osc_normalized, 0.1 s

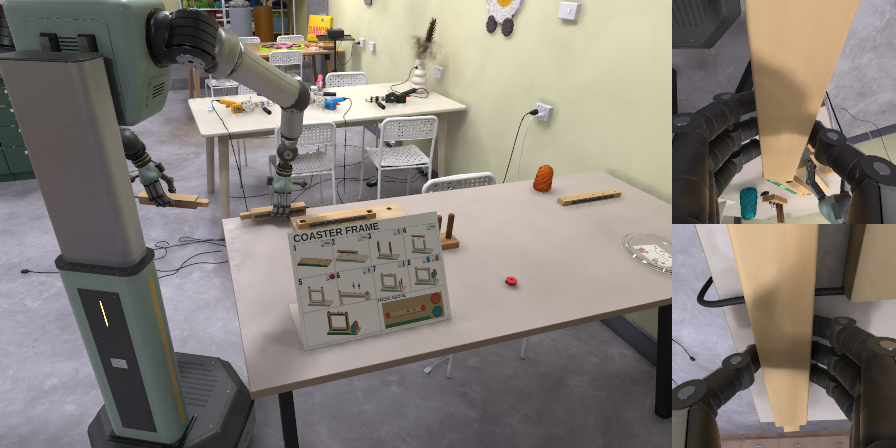R 500 -282 779, -9 19 -98, -89 -46 0, 30, tips 0 -23 144, 23 24 146, 0 24 147, -23 24 146. L 340 58 878, 16 -38 -91, 99 2 17, 30, tips 0 24 144, 23 -24 147, 0 -24 147, -23 -24 147. Base. Camera -1001 -744 1594, 86 13 -49, 16 -99 1

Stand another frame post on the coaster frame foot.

[0.001, 0.003, 0.073, 0.000, 0.000, 0.000, 0.76, 0.000, -0.010, 0.004, 0.000, 0.000, 0.000, 0.000, 0.000, 0.000, 0.000, 0.000, 0.000, 0.000, 0.000, 0.000, 0.000, 0.000, 0.000, 0.75, 0.000, 0.000, 0.000, 0.000, 0.000, 0.000, 0.000, 0.000, 0.000, 0.000, 0.000, 0.000, 0.000, 0.000, 0.000]
